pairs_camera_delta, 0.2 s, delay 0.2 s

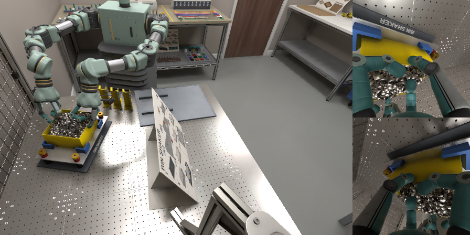R -547 12 857, -1 95 32, 87 -15 47, 11, tips 0 -2 148, 17 10 108, -16 10 108. L -380 32 851, -16 93 32, 78 32 -53, 10, tips 0 1 147, 17 -9 108, -16 -10 108. Base. Camera 767, 6 -72 -69

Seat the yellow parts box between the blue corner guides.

R: position x=+20 y=-32 z=-25 rotation rx=-0.6 ry=+0.3 rz=-1.0 grip=+14 thumb thumb_x=+0 thumb_y=+25 thumb_z=-18 index index_x=+0 index_y=+0 index_z=+0 middle middle_x=+0 middle_y=+0 middle_z=+0 | L: position x=-11 y=-36 z=-25 rotation rx=-0.4 ry=+1.0 rz=+2.3 grip=+15 thumb thumb_x=+0 thumb_y=-24 thumb_z=-18 index index_x=+0 index_y=+0 index_z=+0 middle middle_x=+0 middle_y=+0 middle_z=+0 | base forward=+0 left=+0 turn_left=+0.0
